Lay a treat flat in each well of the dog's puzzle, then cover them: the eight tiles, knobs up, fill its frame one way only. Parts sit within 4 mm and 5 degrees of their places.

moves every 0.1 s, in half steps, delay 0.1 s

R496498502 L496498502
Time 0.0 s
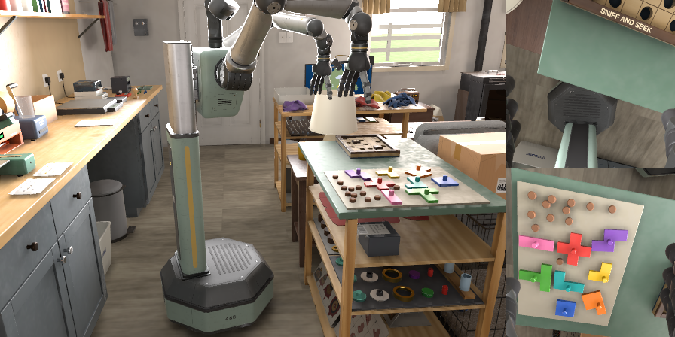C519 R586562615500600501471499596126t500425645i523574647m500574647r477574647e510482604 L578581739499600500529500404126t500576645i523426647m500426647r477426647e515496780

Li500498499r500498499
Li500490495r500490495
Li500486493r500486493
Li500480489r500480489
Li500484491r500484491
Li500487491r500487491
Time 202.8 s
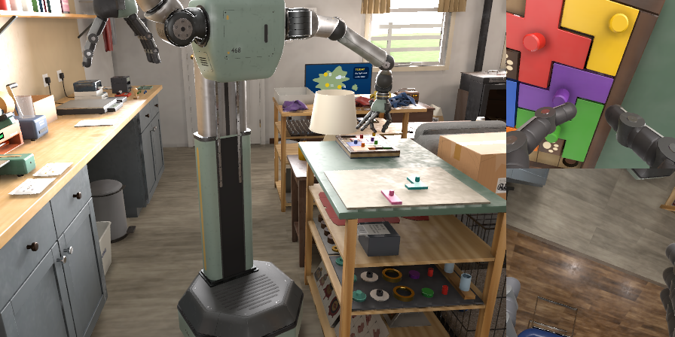C519 R421518496501600500587499549126t500425645i523574647m500574647r477574647e394438566 L646625738497600497597504522025t500522645i523398630m500480647r477397629e589509736

L496500370500562500500e535492472
L497498366500564498500e542496466
L496498372500562498500e546494458
L496498372500562500500e551496448
L496498372498562500500e555500441
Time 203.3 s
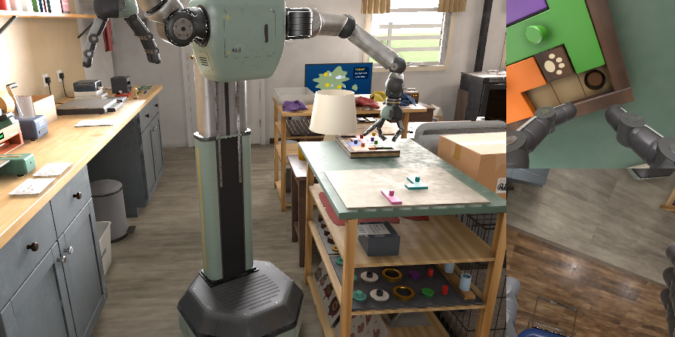C519 R422518496501600500587499549126t500425645i523574647m500574647r477574647e394438566 L646625697497600500590503457025t500522645i523399630m500480647r477397629e599507728

L498498370498562498500e555502433
L498498368500562498500e556502423
L496500368500562498500
L496504372498562500500
L496504368498564500500
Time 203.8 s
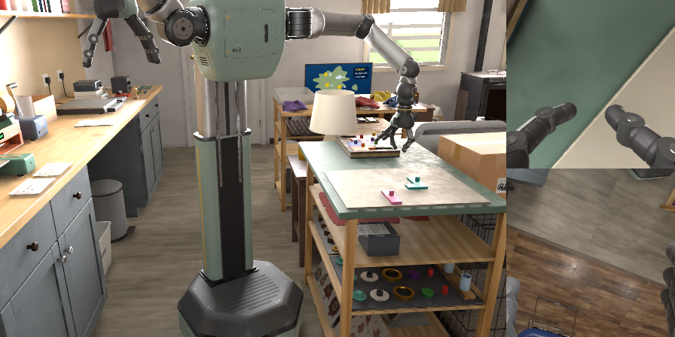C519 R421518496501600500587499549126t500425645i523574647m500574647r477574647e394438566 L646625661498600502550502414025t500522645i523399630m500480647r477397629e614507708

L496506370498562498500
L496506368498562498500
L496506374498560500500e526502379
L498506386498554500500
L498504408498544498500
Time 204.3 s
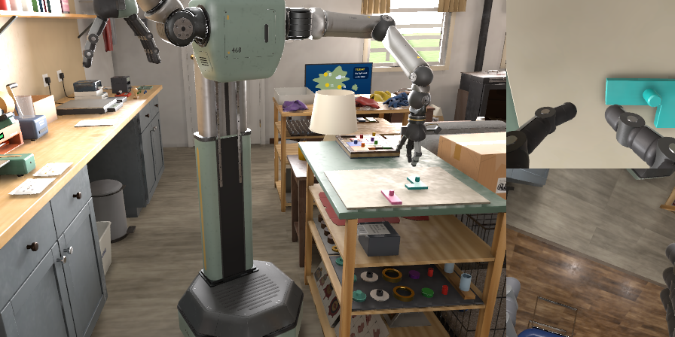C519 R421518496501600500587499549126t500425645i523574647m500574647r477574647e394438567 L645628625499600501492501400025t500522645i523399630m500480647r477397629e624508677

L497504444498528498500
L497500470498516500500
L500500492500506500500
hold
hold
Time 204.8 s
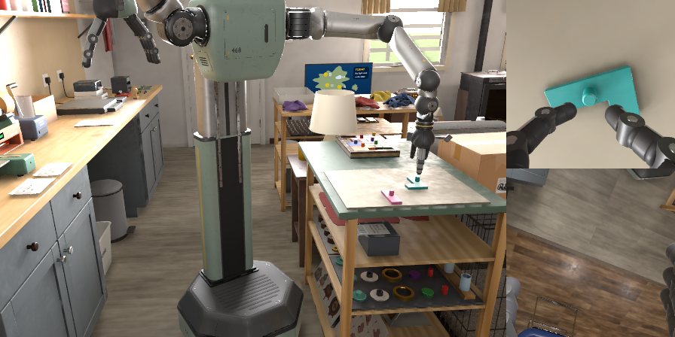C519 R421518496501600500587499549126t500425645i523574647m500574647r477574647e394438567 L645629610500600500467500405025t500522645i523399630m500480647r477397629e625509663

L498498502
L498500502
L498510502
L498522504
L498528504
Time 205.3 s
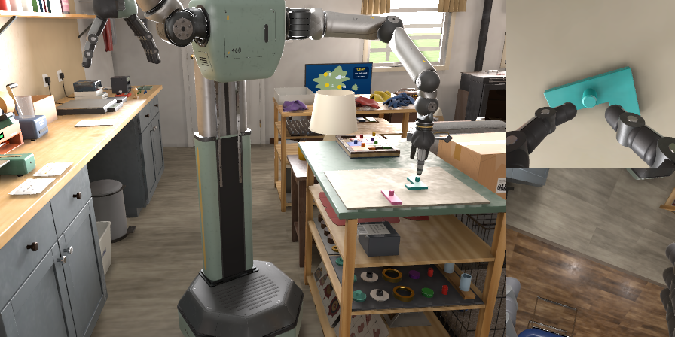C519 R421518496501600500587499549126t500425645i523574647m500574647r477574647e394438567 L645630610500600500468500405025t500522645i523399630m500480647r477397629e625510663

L500526502
L500520502
L498510500
L498504500
hold
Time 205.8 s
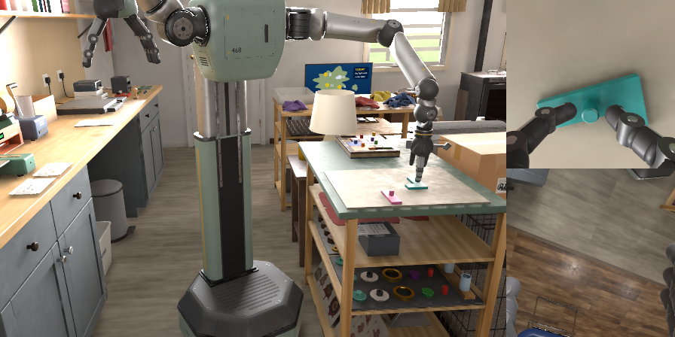C519 R421518496501600500587499549126t500425645i523574647m500574647r477574647e394438567 L645636610500600501468500405025t500522645i523399630m500480647r477397629e625513660

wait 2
Lt500496500m500503500
L500500502t500495500m500505500
Lt500495500m500505500
Lt500495500m500505500
L498498502t500495500m500505500
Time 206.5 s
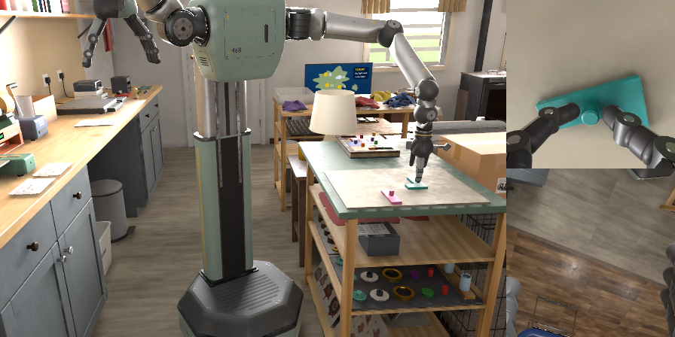C519 R421518496501600500587499549126t500425645i523574647m500574647r477574647e394438567 L645637610500600500468500405019t500519645i523399630m500483647r477397629e625513660

Lt500495500m500505500
L498496502t500498499m500503499
L498492502t500495498i500501500m500509496r500502501
L500484502t500492496i500504503m500514493r500505504
L500472502t500490496i500507505m500516493r500506505
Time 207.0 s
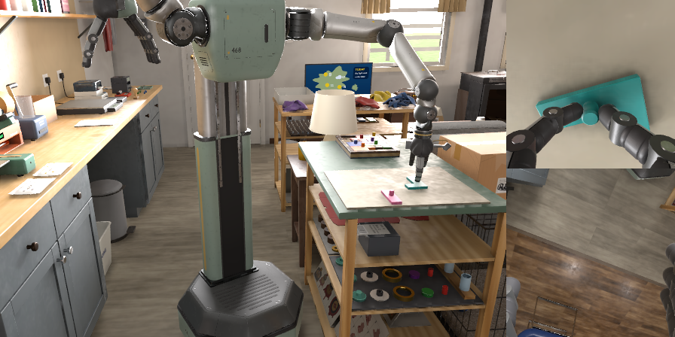C519 R421518496501600500587499549126t500425645i523574647m500574647r477574647e394438567 L645636610500600500468500405012t500516645i523399631m500486647r477398630e625513660

L496450510500494500500t500489495i500506505r500506505
L493432524500486500500i500504503m500516494r500506505
L485440551500468500500i500502501m500516493r500506505
L478460577500450500500t500489496m500517493r500507505
L475478597500438502500r500507504
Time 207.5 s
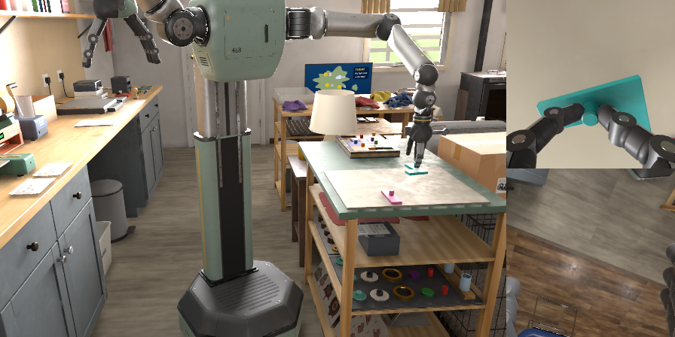C519 R421518496501600500587499549126t500425645i523574647m500574647r477574647e394438567 L644623616500600500480500402010t500515644i523410639m500487646r477406637e625507672

L473492609500430502500i500499499r500503502
L470500615500428500500r500504502
L470500613500428500500r500505503
L470500613500426502500r500504502
L468500613500426502500r500504502e441504599
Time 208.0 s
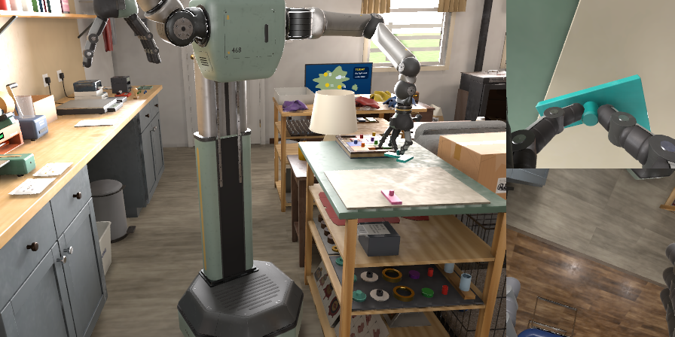C519 R421518496501600500587499549126t500425645i523574647m500574647r477574647e394438567 L637621645500600500544500410010t500515645i523416643m500487646r477414641e617507702

L469498611500428500500
L469498611500428500500r500503501
L470500617500426500500
L470500613500426500500r500503501e416500580
L470498613500426502500r500503501e412502572
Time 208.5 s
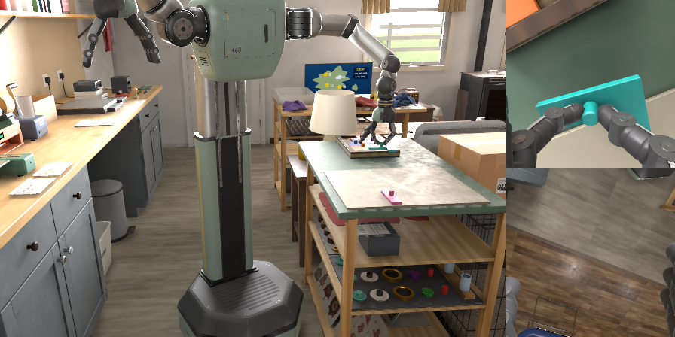C519 R421518496501600500587499549126t500425645i523574647m500574647r477574647e394438566 L629621675500600499592500460010t500515645i523416643m500487646r477419644e599507728

L471498609500428502500e415500560
L468500615500428500500e409500554
L470500613500428500500e412500546
L468500613500426500500e414498538
L471500611500428500500e427488528
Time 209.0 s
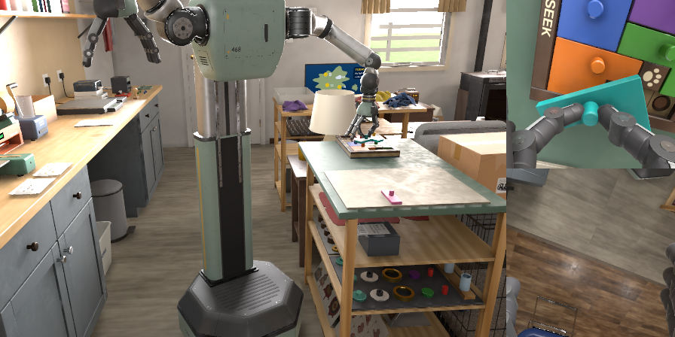C519 R421517496501600500587499549126t500425645i523574647m500574647r477574647e394438566 L621621703500600499597501522010t500515645i523416643m500487646r477422645e574507745

Re500500500 L471500611500430500500e453454516
L471500611500428500500e476434507
L473500603500432500500e486440501
L475506595500438500500e496456498
L481524571500454500500e512476495
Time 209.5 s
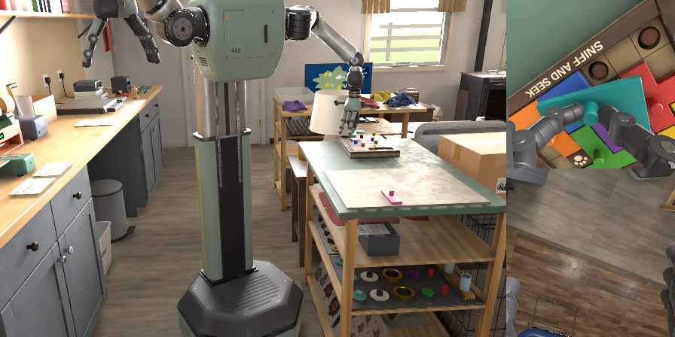C519 R421518496501600500587499549126t500425645i523574647m500574647r477574647e394438566 L613621736501600498555501583010t500515645i523416643m500487646r477422645e562496749

L488538543502472500500e520506495
L495534518e512520499
L498524506e504514500
L500510500500500498500e502508500
hold
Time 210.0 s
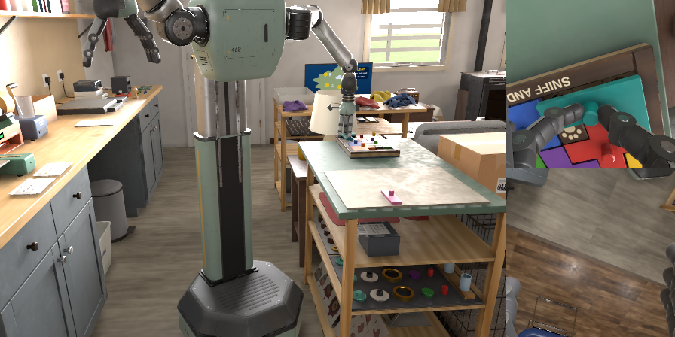C519 R421518496501600500587499549126t500425645i523574647m500574647r477574647e394438566 L610628747501600499534501594010t500515645i523416643m500487646r477422645e565496748

L498498500
hold
hold
L500498502500500502500
L502498502500502504500
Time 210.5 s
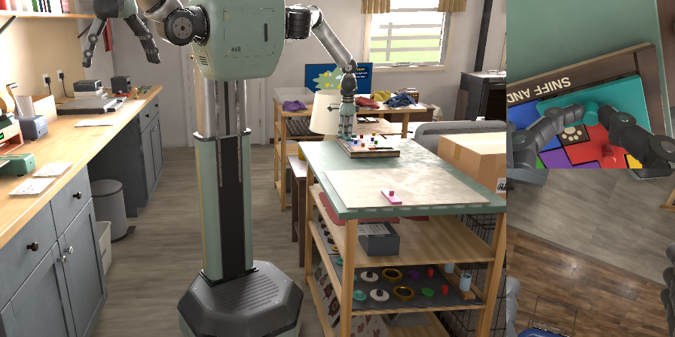C519 R421518496501600500587499549126t500425645i523574647m500574647r477574647e394438566 L610629747501600499534500594010t500515645i523416643m500487646r477422645e565497748

L502502500
L500506498t500492497i500496497m500513495
L498508500t500497499i500498499m500505498
L498510502t500501500i500499500m500499500
L498510500
